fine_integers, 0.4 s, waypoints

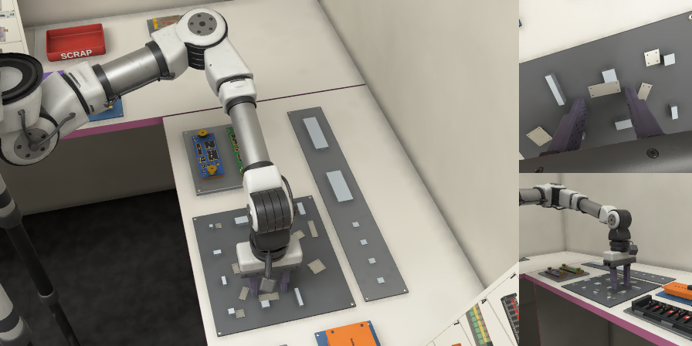R 602 -258 28, 0 0 -100, -99 13 0, 46. Base. Camera 389 -861 1018, 21 65 -73, 95 -31 0
60226,-25799,2786,20661,-23645,-80,4636,0,0,0

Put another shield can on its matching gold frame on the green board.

60122,-25827,1434,20659,-23646,-83,4636,0,1,0
